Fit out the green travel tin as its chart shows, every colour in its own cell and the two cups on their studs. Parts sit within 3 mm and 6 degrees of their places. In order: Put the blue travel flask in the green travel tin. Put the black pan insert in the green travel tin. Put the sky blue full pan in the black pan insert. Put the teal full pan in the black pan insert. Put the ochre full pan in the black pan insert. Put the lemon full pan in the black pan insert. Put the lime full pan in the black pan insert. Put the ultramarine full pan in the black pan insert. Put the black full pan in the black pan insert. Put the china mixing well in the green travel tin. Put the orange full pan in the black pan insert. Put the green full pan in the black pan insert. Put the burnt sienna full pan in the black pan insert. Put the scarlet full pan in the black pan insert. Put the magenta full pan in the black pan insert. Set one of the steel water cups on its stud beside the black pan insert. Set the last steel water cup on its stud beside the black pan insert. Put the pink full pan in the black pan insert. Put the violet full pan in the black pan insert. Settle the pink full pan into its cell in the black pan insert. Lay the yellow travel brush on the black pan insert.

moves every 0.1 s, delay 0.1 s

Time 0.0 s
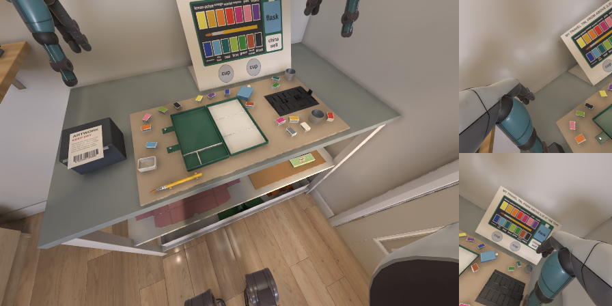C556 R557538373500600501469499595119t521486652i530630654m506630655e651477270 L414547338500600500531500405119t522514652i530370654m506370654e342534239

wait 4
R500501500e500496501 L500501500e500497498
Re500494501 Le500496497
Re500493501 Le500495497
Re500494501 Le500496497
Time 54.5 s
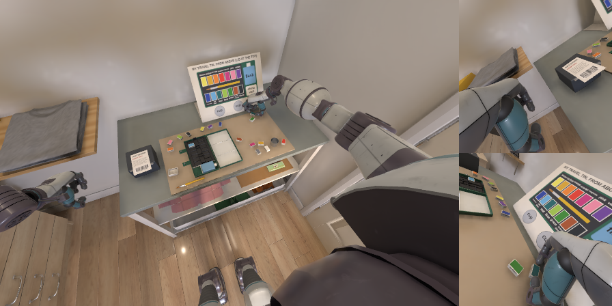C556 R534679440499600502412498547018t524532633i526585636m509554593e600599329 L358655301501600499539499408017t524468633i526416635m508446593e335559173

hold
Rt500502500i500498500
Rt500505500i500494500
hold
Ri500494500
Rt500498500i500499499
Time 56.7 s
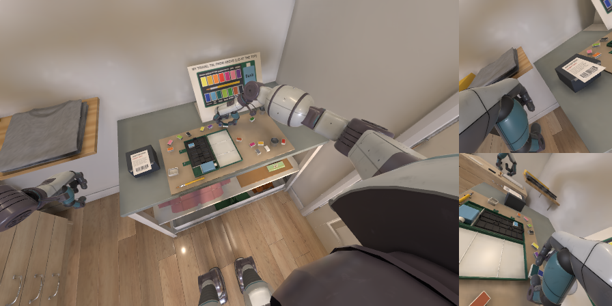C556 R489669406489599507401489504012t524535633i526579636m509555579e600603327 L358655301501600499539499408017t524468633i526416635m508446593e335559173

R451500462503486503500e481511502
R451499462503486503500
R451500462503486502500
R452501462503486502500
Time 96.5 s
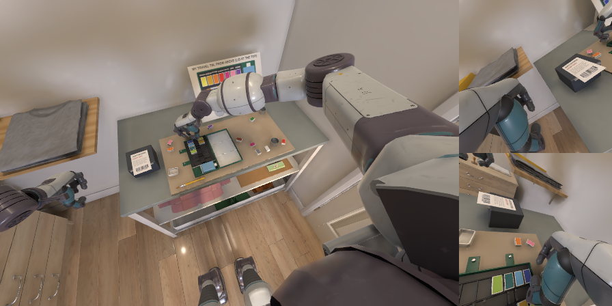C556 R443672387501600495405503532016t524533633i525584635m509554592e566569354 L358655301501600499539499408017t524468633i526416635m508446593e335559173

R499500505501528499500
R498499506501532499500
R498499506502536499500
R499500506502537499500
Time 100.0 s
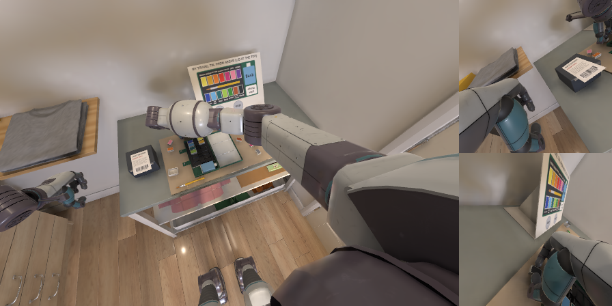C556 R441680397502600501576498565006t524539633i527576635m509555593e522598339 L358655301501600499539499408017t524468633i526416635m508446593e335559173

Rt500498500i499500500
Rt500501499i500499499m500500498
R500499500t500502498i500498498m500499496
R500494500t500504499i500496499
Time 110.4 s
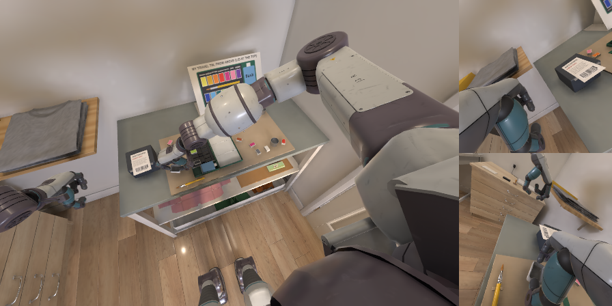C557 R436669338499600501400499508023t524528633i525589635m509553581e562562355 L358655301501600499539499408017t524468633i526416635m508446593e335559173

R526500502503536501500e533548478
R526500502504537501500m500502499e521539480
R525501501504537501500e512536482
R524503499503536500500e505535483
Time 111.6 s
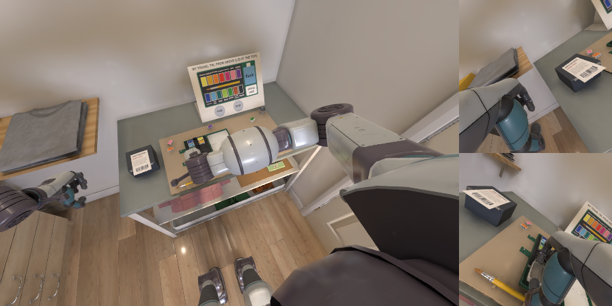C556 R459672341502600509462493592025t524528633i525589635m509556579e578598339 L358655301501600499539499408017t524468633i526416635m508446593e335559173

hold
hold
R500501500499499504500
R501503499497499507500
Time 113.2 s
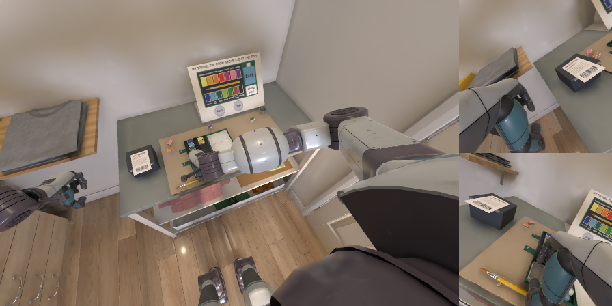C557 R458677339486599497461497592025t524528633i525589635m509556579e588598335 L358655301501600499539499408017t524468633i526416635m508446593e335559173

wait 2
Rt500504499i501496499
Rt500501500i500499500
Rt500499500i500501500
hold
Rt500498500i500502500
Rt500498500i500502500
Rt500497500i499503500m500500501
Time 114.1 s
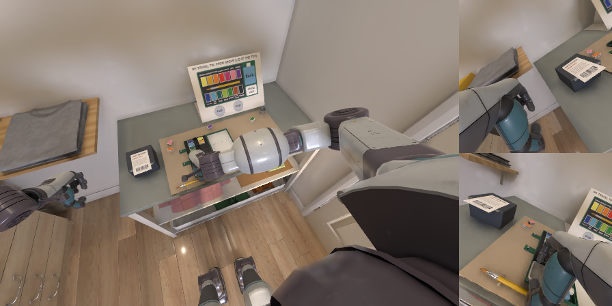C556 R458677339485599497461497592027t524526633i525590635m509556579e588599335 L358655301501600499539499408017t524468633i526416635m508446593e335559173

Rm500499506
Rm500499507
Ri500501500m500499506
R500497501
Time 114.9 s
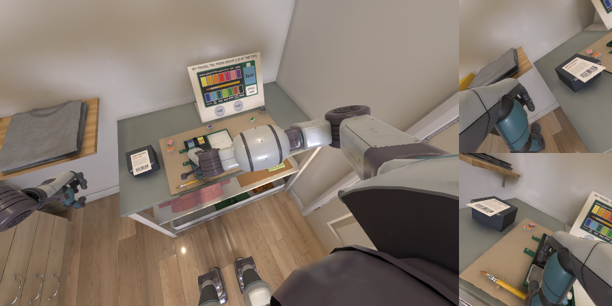C556 R457674341486599496456497590030t524524633i524593635m509555587e588597336 L358655301501600499539499408017t524468633i526416635m508446593e335559173

R474491521502474501500m500500504e490470520
R469495527502468501500m500500503e483464523
R466499528503464501500e473458527
R466498528503465501500e464452528
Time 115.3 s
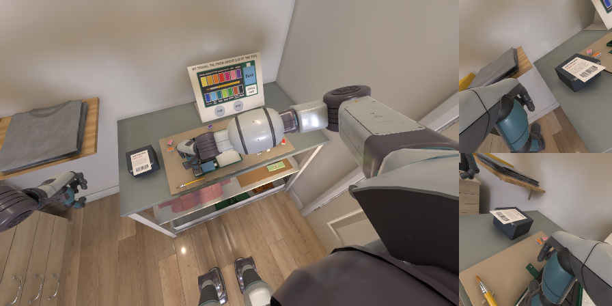C556 R446671349488599495425494566030t524524633i524593635m509555592e584586344 L358655301501600499539499408017t524468633i526416635m508446593e335559173

R471499525502469500500e458450526
R474498523502472500500e455451522
R480498518502479500500e458457516
R487499511501487500500e466466511
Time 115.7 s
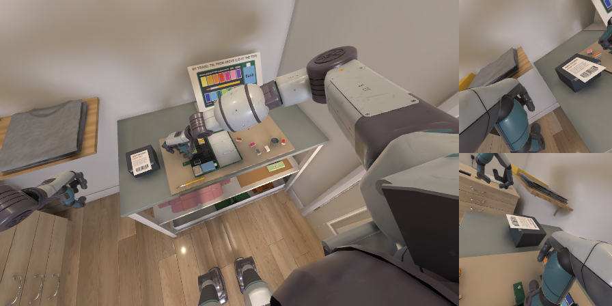C556 R434671359490599495404492527030t524524633i524593635m509555592e567566354 L358655301501600499539499408017t524468633i526416635m508446593e335559173

R492499507501492500500
R493501503500493500500
R493501503500493500500
R494500507501493500500
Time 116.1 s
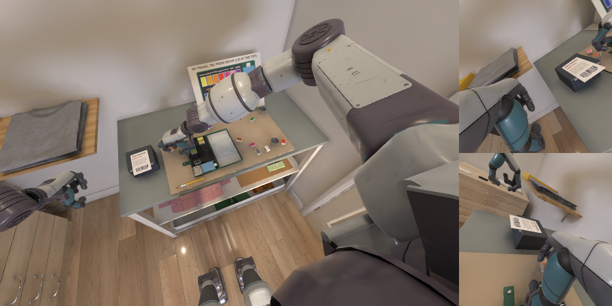C556 R430670361491599495401492515030t524524633i524593635m509555592e554554358 L358655301501600499539499408017t524468633i526416635m508446593e335559173

R495501511502494499500e474478501
R494499509502495499500e494503500
R494501503500493499500e506520499
R494499504500493500500e508524498
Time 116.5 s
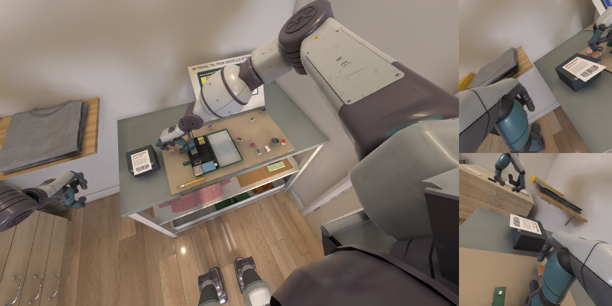C556 R428671364492600496400492506030t524524633i524593635m509555592e545546358 L358656301501600499539499408017t524468633i526416635m508446593e336559173

R493498505500493500500e510527497
R490503506501490499500e508538495
R483505511502483499500e498549492
R478506516503479499500e486551489
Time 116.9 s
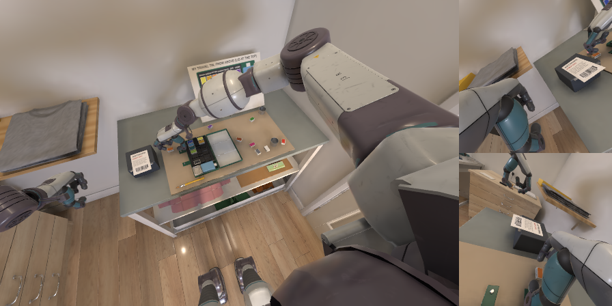C556 R424671367494600496401494492030t524524633i524593635m509555592e548558357 L358655301501600499539499408017t524468633i526416635m508446593e335559173

R483510513502483500500e482541489
R490513508501490500500
R496508504502495500500
R498504500
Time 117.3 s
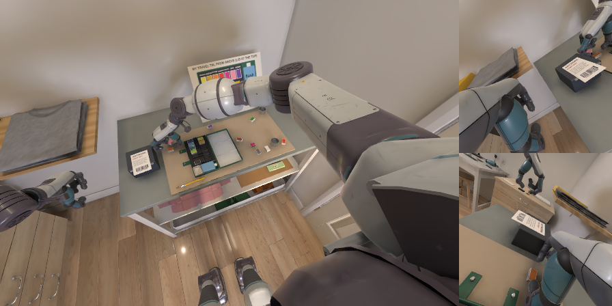C557 R419675372495600498404495471030t524524633i525592635m509555592e542575353 L358655301501600499539499408017t524468633i526416635m508446593e335559173

hold
hold
Ri500499500
R499502499
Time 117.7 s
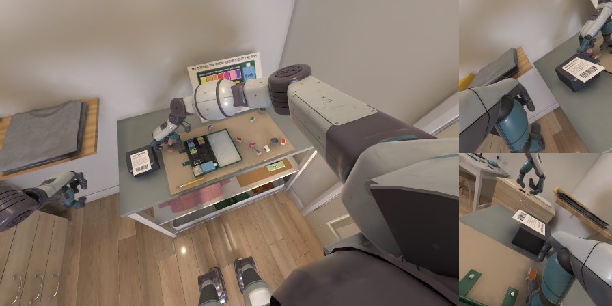C556 R418675373494600498405494471030t524524633i524593635m509555592e541576352 L358655301501600499539499408017t524468633i526416635m508446593e335559173

Rt500501500i500498500
R500506500501501498500t500505500i501495500
R500510502502501497500
R500513502i501495500
R498510501t500503500i501496500
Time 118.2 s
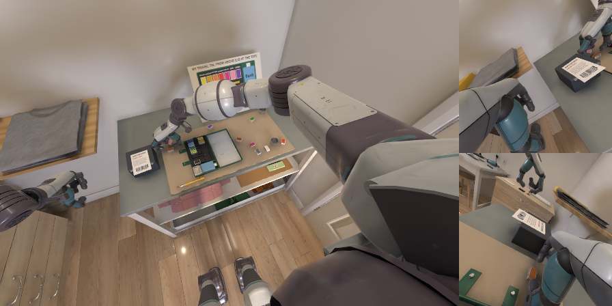C556 R418677373495600499404495471024t524527633i525589635m509555592e541577352 L358655301501600499539499408017t524468633i526416635m508446593e335559174

Rt500503500i500497500
R500502499
Rt500499500
Rt500501499i501496499m500500498
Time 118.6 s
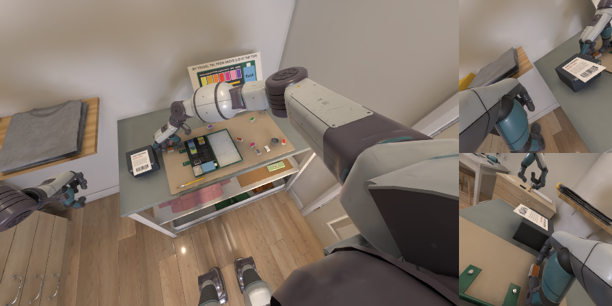C557 R418680373496600500404496471019t524531633i525585635m509555592e540578352 L358655301501600499539499408017t524468633i526416635m508446593e335559173

Rt500501500i500499500m500500501
Rt500504500i501496500m500500501
Rt500504500i500496500
Rt500504500
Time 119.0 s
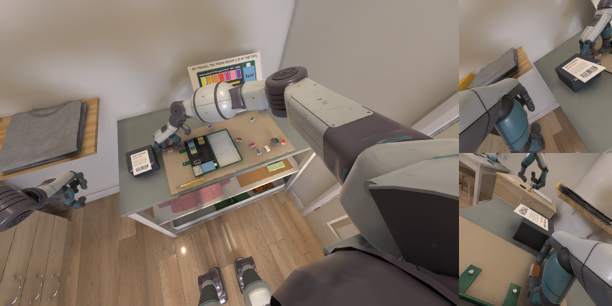C556 R418680373497600500404497471017t524532633i526582635m509554593e540578352 L358655301501600499539499408017t524468633i526416635m508446593e335559173

Rt499500500i499500500
Rt500500499i500499499m500500499
Rt500503498i500496498m500499496
Rt501504498i501495498
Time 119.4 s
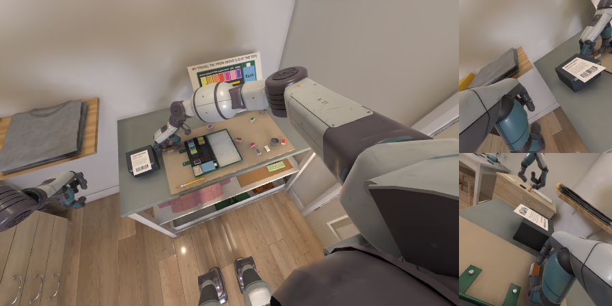C556 R418680373497600500404497471014t524533633i526581635m509555593e539578352 L358655301501600499539499408017t524468633i526416635m508446593e335559173

Rm500500496
R501495500t501505499i501495499m500500496
R502490500t500505499m500500496
R508482502501500499500m500500496
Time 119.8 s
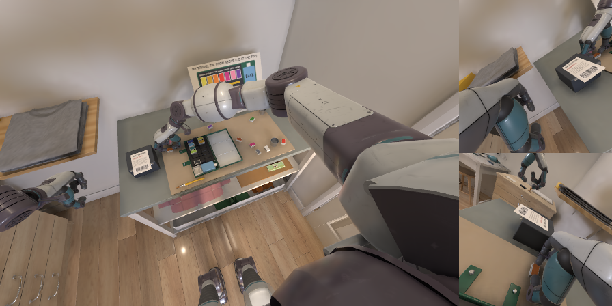C556 R418679373497600500404497471012t525535633i526580635m509554588e540577352 L358655301501600499539499408017t524468633i526416635m508446593e335559173

R518478503502500499500t500506498i501494498m500500496e519476508
R534479505504499499500e532471509
R549487505506498498500m500500496e542473507
R558495506507498497500e547477504
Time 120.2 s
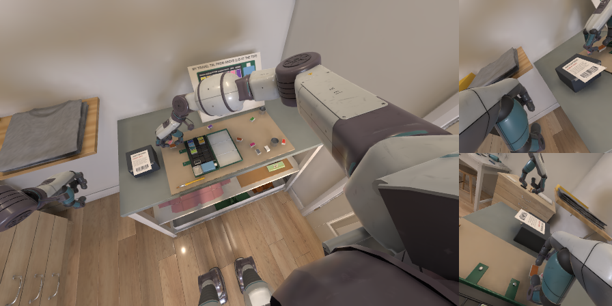C556 R426671374498600504404499471012t524535633i526579635m509554583e548568355 L358655301501600499539499408017t524468633i526416635m508446593e336559173

R561498507507498497500e547479500
R557502508507498497500m500501498e543483498
R550505507506498497500e537488496
R535510503504499497500
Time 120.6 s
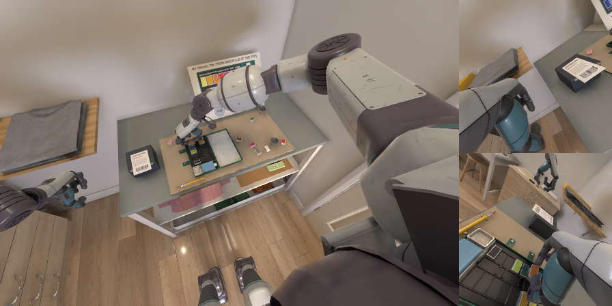C556 R450669378501599515405505469012t524535633i526579635m509554580e567559356 L358655301501600500539499408017t524468633i526416635m508446593e335559173

R519509503
R507507501
hold
R500500501
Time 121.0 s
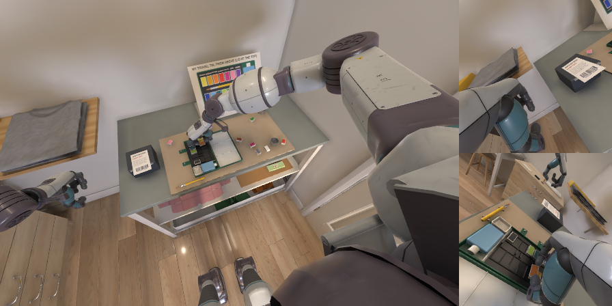C556 R460673379503598519406509468012t524535633i526579635m509555579e574559354 L358655301501600499539499408017t524468633i526416635m508446593e335559173

hold
hold
hold
R499501501495501498500
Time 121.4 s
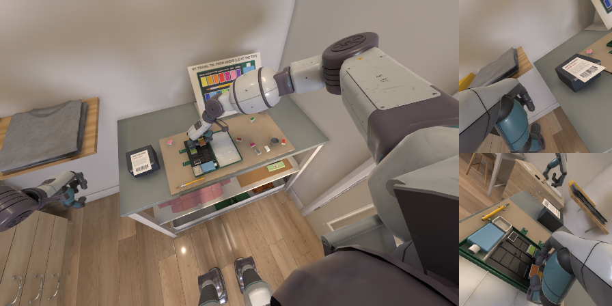C556 R461673379503598518406509468012t524535633i526579635m509555579e574559354 L358655301501600499539499408017t524468633i526416635m508446593e335559173

R499502502489502496500
R499504503486502495500
R500503503486502495500
R500503502486502495500e483510501
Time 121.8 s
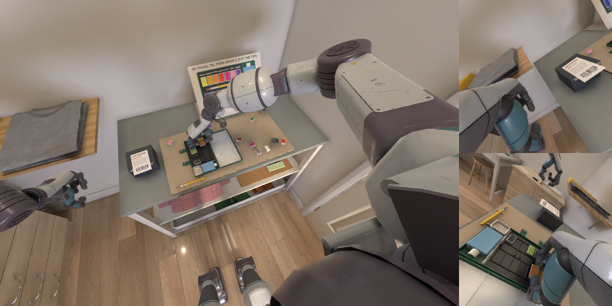C556 R461674379507599509405509469012t524535633i526579635m509555579e572563354 L358655301501600499539499408017t524468633i526416635m508446593e335559173

R500503502488502495500
R499504501492501497500
R499505500
R500503499
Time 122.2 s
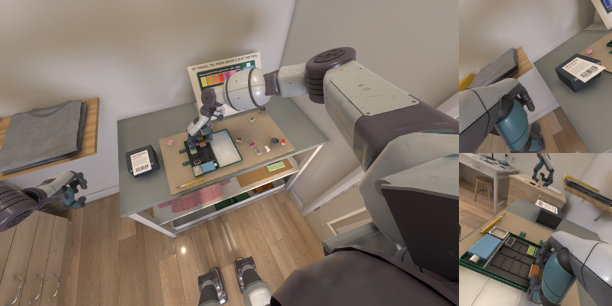C556 R461676379514598489405510469012t524535633i526579635m509555579e565567354 L358655301501600499539499408017t524468633i526416635m508446593e335559173

R499501498499500500500
R499502499494500502500
R500504502488499504500
R501506503487499504500
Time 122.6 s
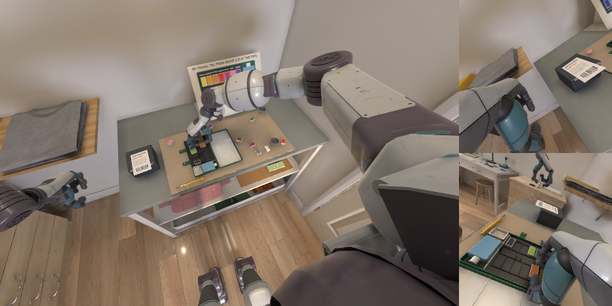C556 R460677379513598485405508469012t524535633i526579635m509555579e565569354 L358655301501600499539499408017t524468633i526416635m508446593e335559174

R501504503489500504500
R501502502493500502500
hold
hold
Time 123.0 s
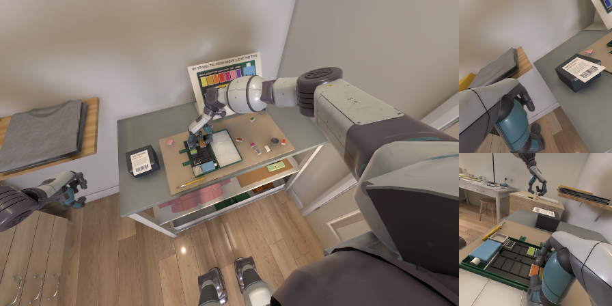C557 R461678379508595470405498468012t524535633i527579635m509555579e562578351 L358655301501600499539499408017t524468633i526416635m508446593e335559173

hold
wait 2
Rt500503499i500497499
R500500500t499500500i500499500
Rt500499500i500501500
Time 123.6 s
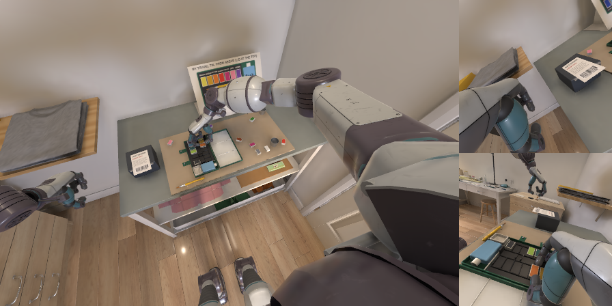C556 R461678379508595470405498468012t524535633i526579635m509555579e561578352 L358655301501600499539499408017t524468633i526416635m508446593e335559173

hold
Rt500498500i500502500
Rt500498500i500502500
Rt500497500i499505500
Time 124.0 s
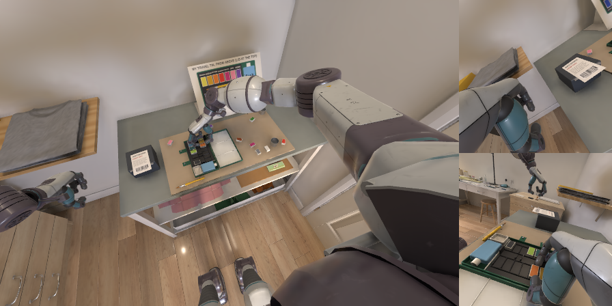C556 R461678379508595470405498468014t524533633i527580635m509555579e561578351 L358655301501600499539499408017t524468633i526416635m508446593e335559173

R500499500t500499500
R500495500
R502490502m500500501
R510486507501498501500m500499507e509489502
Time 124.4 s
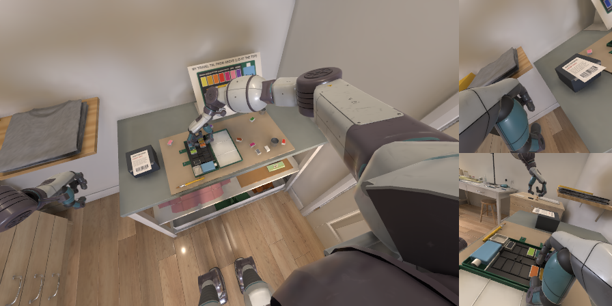C556 R461677379508595470405498468018t524532633i526584635m509555579e562577351 L358655301501600499539499408017t524468633i526416635m508446593e335559173

R521487514502496502500m500500507e513489501
R534491522503495503500m500500507e518493499
R542496527504493503500m500500507e519497498
R549498532505492503500m500500506e519498498
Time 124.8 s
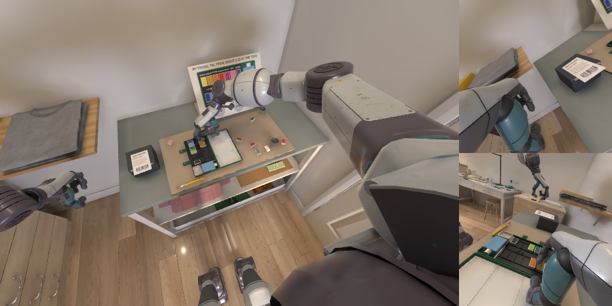C556 R469672385507596473407497463018t524532633i526585635m509555586e567574352 L358655301501600499539499408017t524468633i526416635m508446593e335559174

R551499534506491504500m500500505e516499497
R553500536506491503500e514499497
R552500535506491503500e510499498
R553502534506491502500e507500499
